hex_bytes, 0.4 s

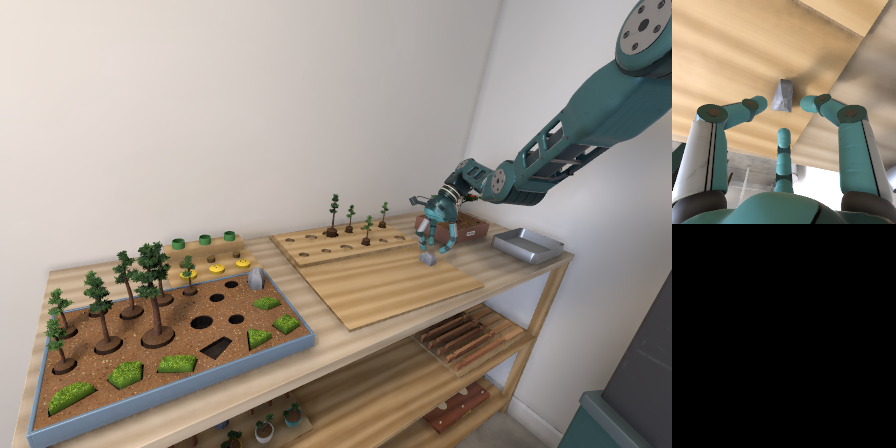R 343 406 907, 0 100 1, 93 0 38, 46, tips 0 -31 153, 27 16 153, -27 16 153. Base. Camera 477, 4 37 93, 99 -10 0

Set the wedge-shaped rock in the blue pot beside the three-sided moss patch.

7F180E8297FC7ED80EAF8800800800800800800800800800800800800
